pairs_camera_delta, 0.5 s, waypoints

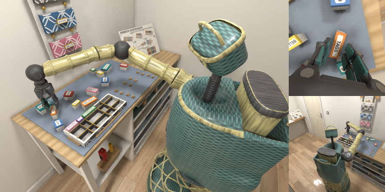R -552 58 949, -2 76 65, -95 19 -25, 40. Base. Camera 768, 3 -75 -66

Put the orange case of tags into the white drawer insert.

position x=+0 y=+16 z=+10 | base forward=+0 left=+0 turn_left=+0.0
